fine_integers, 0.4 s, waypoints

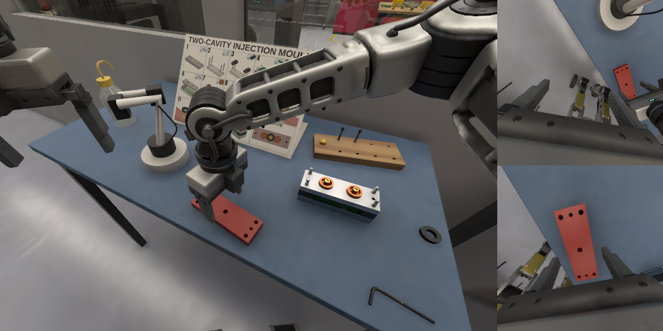R 363 32 900, -1 0 -100, 77 -64 -1, 78. L 350 250 1071, 0 0 -100, 20 -98 0, 110. Base. Camera 121 -5 1253, 70 -5 -71, -6 -100 0
36259,3189,90043,-28382,-13363,87,7819,34956,24994,107064,-31244,-3086,12,11000,0,0,0

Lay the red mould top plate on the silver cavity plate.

36132,3238,85799,-28475,-13439,20,7819,34949,25003,107053,-31247,-3089,16,11000,25,4,4
